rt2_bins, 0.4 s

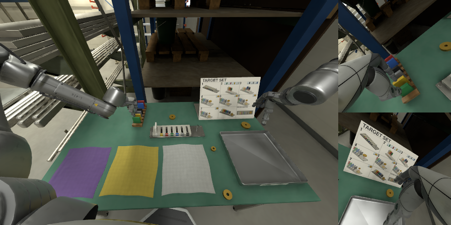R 594 -344 253, 0 0 -100, 99 -14 0, 104, tips 9 -10 133, 25 112 135, 7 113 135, -11 113 131. L 611 324 125, -1 -2 -100, -99 -12 2, 9, tips 16 -33 135, 17 -68 136, 7 -47 80, -11 -44 71. Base. Head 10 44. Camera 136 14 635, 71 13 -70, 18 -98 0

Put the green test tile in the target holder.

0 128 128 128 128 128 128 0 128 128 128 128 128 128 128 128 128 128 128 128 128 130 110 130 127 135 233 128 128 128 128 128 128 128 128 128 128 128 128 128 128 128 128 128
